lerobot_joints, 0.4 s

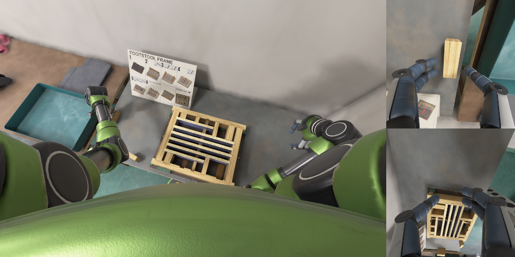R joints 53 -14 139 30 -97 141, 302 -421 1113, 0 0 -100, -100 4 0, 42, tips 0 -31 145, 12 29 147, -12 29 147. L joints 27 19 63 -33 -57 -122, 539 511 890, 0 -1 -100, 29 96 -1, 51, tips 0 35 146, 12 -34 147, -12 -33 147. Torso joints 799. Base. Head 0 69. Camera 89 0 1778, 36 0 -93, 0 -100 0
{"right_j1.pos": 53.0, "right_j2.pos": -13.7, "right_j3.pos": 139.5, "right_j4.pos": 30.2, "right_j5.pos": -96.7, "right_j6.pos": 140.6, "right_grip.pos": 34, "right_thumb_x.pos": 0.0, "right_thumb_y.pos": -30.5, "right_thumb_z.pos": 145.3, "right_index_x.pos": 11.5, "right_index_y.pos": 28.8, "right_index_z.pos": 146.7, "right_middle_x.pos": -11.5, "right_middle_y.pos": 28.9, "right_middle_z.pos": 146.7, "left_j1.pos": 27.1, "left_j2.pos": 18.9, "left_j3.pos": 63.3, "left_j4.pos": -33.3, "left_j5.pos": -57.0, "left_j6.pos": -121.5, "left_grip.pos": 40, "left_thumb_x.pos": 0.0, "left_thumb_y.pos": 34.8, "left_thumb_z.pos": 145.8, "left_index_x.pos": 11.5, "left_index_y.pos": -33.6, "left_index_z.pos": 147.1, "left_middle_x.pos": -11.5, "left_middle_y.pos": -32.8, "left_middle_z.pos": 147.1, "t1.pos": 798.7, "forward.pos": 0.0, "left.pos": 0.0, "turn_left.pos": 0.0, "pan.pos": -0.1, "tilt.pos": 68.8}

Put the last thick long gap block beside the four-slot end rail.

{"right_j1.pos": 53.0, "right_j2.pos": -13.7, "right_j3.pos": 139.5, "right_j4.pos": 30.2, "right_j5.pos": -96.8, "right_j6.pos": 140.6, "right_grip.pos": 34, "right_thumb_x.pos": 0.0, "right_thumb_y.pos": -31.0, "right_thumb_z.pos": 145.9, "right_index_x.pos": 11.5, "right_index_y.pos": 29.0, "right_index_z.pos": 146.7, "right_middle_x.pos": -11.5, "right_middle_y.pos": 28.8, "right_middle_z.pos": 146.7, "left_j1.pos": 27.0, "left_j2.pos": 21.3, "left_j3.pos": 53.2, "left_j4.pos": -36.4, "left_j5.pos": -50.6, "left_j6.pos": -116.3, "left_grip.pos": 29, "left_thumb_x.pos": 0.0, "left_thumb_y.pos": 26.8, "left_thumb_z.pos": 145.9, "left_index_x.pos": 11.5, "left_index_y.pos": -26.0, "left_index_z.pos": 147.1, "left_middle_x.pos": -11.5, "left_middle_y.pos": -25.2, "left_middle_z.pos": 147.1, "t1.pos": 798.7, "forward.pos": 0.1, "left.pos": 0.0, "turn_left.pos": 0.0, "pan.pos": -0.1, "tilt.pos": 68.7}
